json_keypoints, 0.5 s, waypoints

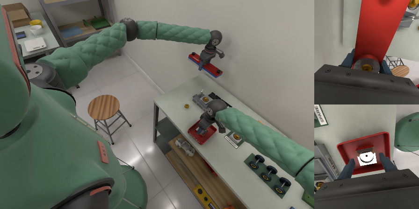R 665 -102 50, 0 0 -100, -100 -6 0, 72. L 959 216 156, 0 0 -100, -100 0 0, 58. Base. Camera 205 -231 788, 37 46 -81, 81 -58 3
{"right": {"points": [664.0, -101.7, 169.8, 710.4, -98.7, 50.0, 618.7, -104.5, 49.6]}, "left": {"points": [958.7, 215.6, 276.2, 919.6, 215.7, 156.2, 997.6, 215.8, 156.1]}, "base": [0.0, 0.0, 0.000]}

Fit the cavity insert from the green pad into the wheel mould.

{"right": {"points": [707.2, -146.7, 192.0, 753.5, -144.8, 72.1, 661.7, -148.6, 71.8]}, "left": {"points": [958.3, 215.8, 282.6, 926.4, 215.9, 162.6, 990.2, 215.9, 162.6]}, "base": [0.1, 0.0, 0.000]}
